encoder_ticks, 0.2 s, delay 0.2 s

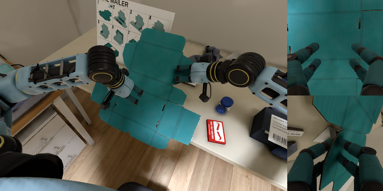R joints 75 37 -78 103 75 -46 -53, 540 31 924, 37 67 -64, -58 71 41, 0, tips 19 -5 130, 19 11 130, -19 10 130, -19 -7 129. L joints 50 63 -52 137 61 -91 -35, 418 196 878, 37 -6 -93, 17 99 0, 60, tips 19 38 131, 19 -38 131, -19 -38 131, -19 38 131. Torso joints 609. Base. Head 20 52. Camera 123 26 1303, 58 21 -79, 34 -94 0
2899,2467,1165,3221,2901,1529,1442,0,19,-5,130,19,11,130,-19,10,130,-19,-7,129,2619,2768,1457,3606,2741,1016,1647,60,19,38,131,19,-38,131,-19,-38,131,-19,38,131,609,0,0,2048,2277,2639

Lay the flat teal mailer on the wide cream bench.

2893,2466,1163,3226,2869,1543,1469,0,19,1,127,19,-1,125,-19,2,126,-19,4,123,2589,2720,1411,3517,2657,1075,1612,60,19,38,131,19,-38,132,-19,-38,131,-19,38,132,609,0,0,2048,2277,2639
